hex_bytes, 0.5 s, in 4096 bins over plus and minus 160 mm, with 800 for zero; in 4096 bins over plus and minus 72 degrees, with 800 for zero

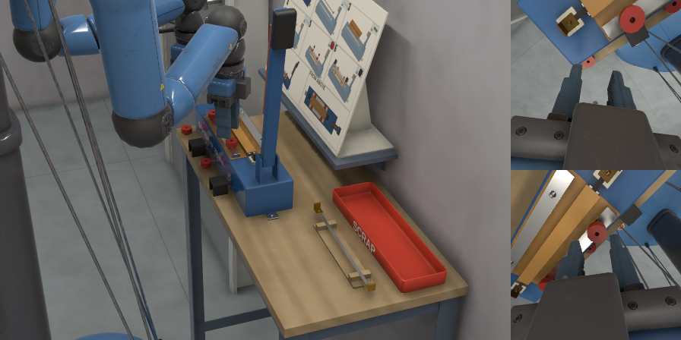R -53 851 1522, 0 100 0, -34 0 -94, 33. L -136 856 1691, 0 100 0, -45 0 -89, 33. Base. Camera 974, 0 53 85, 100 0 0

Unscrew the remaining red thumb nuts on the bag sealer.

8668237FC7FA804891A539268657E88027F9C83A54800800800
